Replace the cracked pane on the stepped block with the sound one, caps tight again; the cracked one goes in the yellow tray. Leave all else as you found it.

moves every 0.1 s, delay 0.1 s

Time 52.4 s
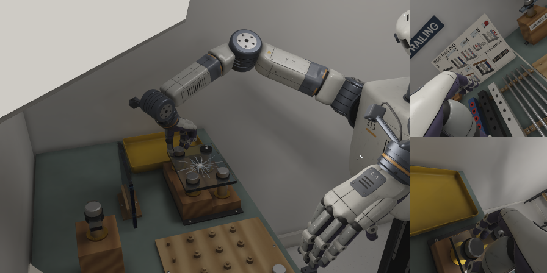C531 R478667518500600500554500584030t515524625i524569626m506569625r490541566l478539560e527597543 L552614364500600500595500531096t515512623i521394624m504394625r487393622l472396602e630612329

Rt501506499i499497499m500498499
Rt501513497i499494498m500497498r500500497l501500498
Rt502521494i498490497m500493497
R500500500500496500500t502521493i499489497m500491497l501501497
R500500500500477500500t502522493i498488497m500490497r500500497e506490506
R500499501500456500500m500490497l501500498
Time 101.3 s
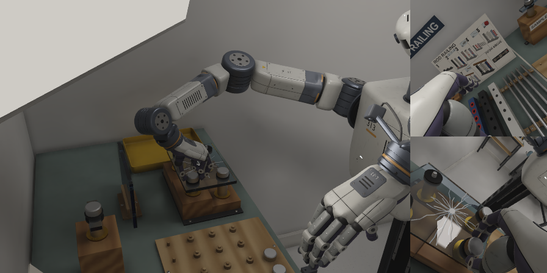C531 R490667482500600500599500516035t516522624i524572626m506572626r490543556l478541551e521609531 L552614364500600500595500531096t515512623i521394624m504394625r487393622l472396602e630612329

R500500501500563500500t499496500i500504500m500504500r500499505l501498505
R501499501500564500500r500499503e514496552
R501499501500564499500r500500506
R501499501500564500500l500501503e523494555
R501500500500564500500r500499505e528490553
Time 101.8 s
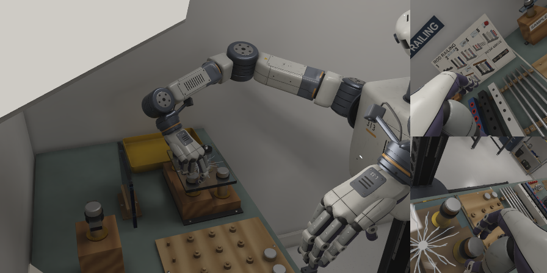C531 R490667482500600501555501416043t515518624i524576626m506576625r490540564l479540557e528608555 L552614364500600500595500531096t515512623i521394624m504394625r487393622l472396602e630612329

R501500500500563500500r500500502l500500503
R501500500499560500500e529481537
R501499500499553501500
R501499499499547501500e521468512
R501500499499541501500
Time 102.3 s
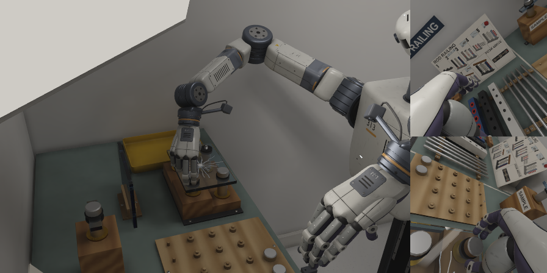C531 R490667482500600500468500405043t515518624i524576626m506576625r490540566l478539559e540598570 L552614364500600500595500531096t515512623i521394624m504394625r487393622l472396602e630612329

R500500499500536500500
R501500500500533500500e509464485
R500500500500531500500e505475487
R501500500500532500500e501489491
R500500500500535499500e496501495
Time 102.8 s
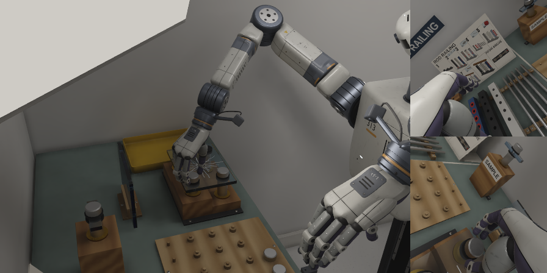C531 R491667482500600500424501435043t515518624i524576626m506576625r490540566l478539559e544584565 L552614364500600500595500531096t515512623i521394624m504394625r487393622l472396602e630612329

R499499500500537500500e491510496
R498499500500540501500e486516495
R499500500500549501500e478521485
R499500500500558500500e471523471
R500500499500562500500
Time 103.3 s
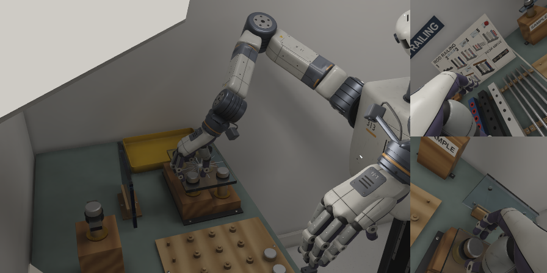C531 R490667483500600500400500498043t515518624i524576626m506576625r490540566l478539559e536592560 L552614364500600500595500531096t515512623i521394624m504394625r487393622l472396602e630612329

R500501499500563500500
R500501499501563500500e480495442
R501501499501564499500e483498443
R500500499501563499500e488497447
R500500499500564499500t500508500i500491500m501491500
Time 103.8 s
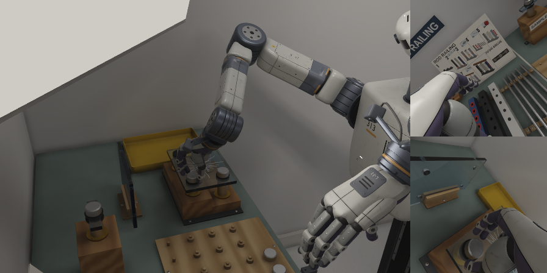C531 R490667482500600500448500585043t515518624i524576626m506576625r490540566l478539559e527592535 L552614364500600500595500531096t515512623i521394624m504394625r487393622l472396602e630612329

R500500500500563500500t500503500i499498500m500498500e491509464
R501500500500556500500t500501500i500498500m500498500e494509472
R500500500501535500500t500504500i500494500m500494500
R500500500500514500500t500504500i500494500m500494500
Ri500494500m500494500
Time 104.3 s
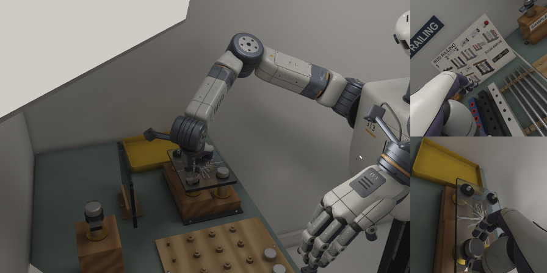C531 R490667482500600501518499598030t515523624i524568626m506569626r490540566l478539559e525595524 L552614364500600500595500531096t515512623i521394624m504394625r487393622l472396602e630612329

Rt500501500m500498499
Rt500508498i499495499m500495498r500500499l500500499
R500500499500483500500t501515496i499493498m500493497r500500497l501500497
R500500499500461500500t501518495i499491497m500491496e506487514
R500499500500444500500t501516496m500491497r500500497
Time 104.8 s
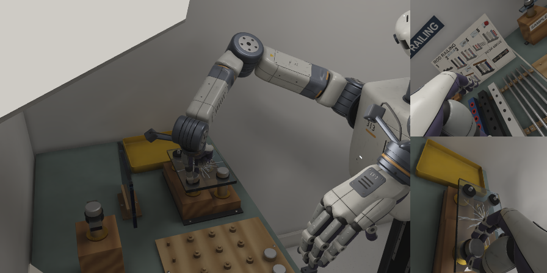C531 R490667482500600500497500600026t516525624i524566626m506568625r490540564l479539557e525593526 L552614364500600500595500531096t515512623i521394624m504394625r487393622l472396602e630612329

R500499500500438500500t500515496r500500497l501500498
R500499500500437500500t500516496l500500498e512489541
R500499500500438500500r500500497l500500498
R501499500500438500500r500500497l500500498
R501499500500438500500l500501498e516518562
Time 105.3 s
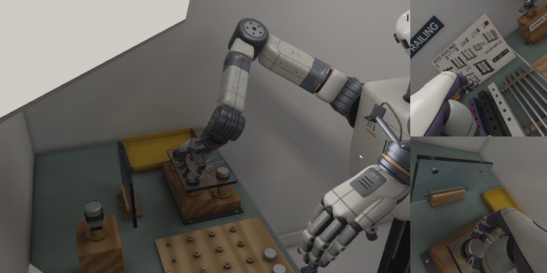C531 R490667482500600500412500548026t516525624i524565625m507567625r490540560l479540554e531589546 L552614364500600500595500531096t515512623i521394624m504394625r487393622l472396602e630612329

R500499501499438500500r500501497l500501498
R500500501499438499500
R500499501499442500500e522519546
R500499501500448500500r499501499l500501499
R500500501499454500500
